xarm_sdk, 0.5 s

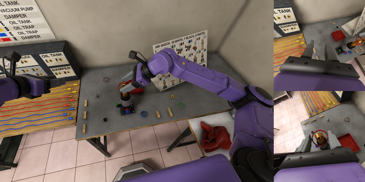R 480 -40 234, 20 71 -67, 96 -28 0, 56. L 517 229 289, 69 -39 -61, -50 -87 0, 39. Base. Camera 123 -16 652, 59 -13 -80, -22 -98 0
right.set_servo_cartesian([479.9, -39.9, 234.0, -179.8, -47.7, 73.8])
right.set_gripper_position(509)
left.set_servo_cartesian([517.1, 228.7, 289.4, -180.0, -52.3, -29.9])
left.set_gripper_position(350)
base.move(0.0, 0.0, 0.0)

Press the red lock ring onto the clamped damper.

right.set_servo_cartesian([480.1, -39.7, 163.1, -180.4, -47.7, 74.3])
right.set_gripper_position(446)
left.set_servo_cartesian([517.3, 228.7, 289.6, -180.0, -52.3, -29.9])
base.move(0.1, 0.0, 0.0)
